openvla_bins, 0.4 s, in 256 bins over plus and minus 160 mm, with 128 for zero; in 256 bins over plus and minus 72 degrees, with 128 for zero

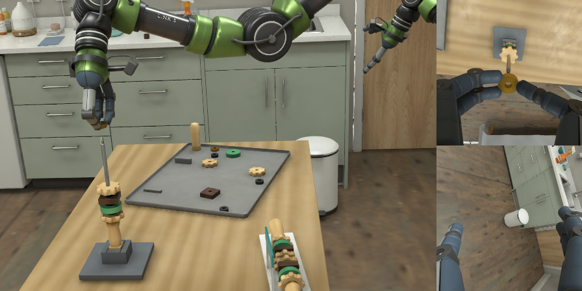R 481 -310 1978, -42 28 86, 15 -92 37, 126, tips 0 -75 146, 12 74 147, -12 74 147. L -227 -35 1183, 6 93 35, -8 36 -93, 16, tips 0 17 129, 12 -16 130, -12 -16 130. Base. Camera 675, -6 -93 -35

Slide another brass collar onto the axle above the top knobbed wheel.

128 128 128 128 128 128 255 128 128 128 128 128 128 128 128 128 129 147 135 128 128 129 3 128 128 128 128 128 128 128 128 128 128 128 128
